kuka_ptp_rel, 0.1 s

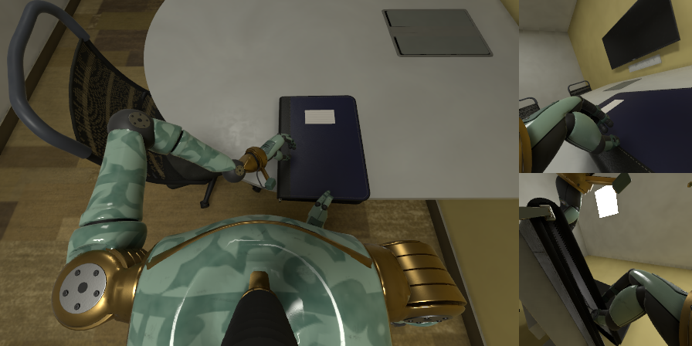R joints -23 27 120 104 67 -102 98, 250 -192 42, 76 -57 -31, 34 -5 94, 4, tips 13 24 104, 14 44 105, 6 37 54. L joints 91 12 46 110 -22 50 -22, 379 -93 55, 12 -63 -77, -85 34 -41, 15, tips 13 -26 105, 18 -53 106, 4 -53 105. Torso joints 614. Camera 110 -1 578, 36 0 -93, 0 -100 0

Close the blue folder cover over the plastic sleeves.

R: PTP_REL {A1 0.04, A2 -0.21, A3 -0.12, A4 0.10, A5 -0.17, A6 0.03, A7 -0.31}
R: GRIP(0.0)
L: PTP_REL {A1 -0.06, A2 0.04, A3 -0.07, A4 0.26, A5 -0.06, A6 0.28, A7 -0.07}
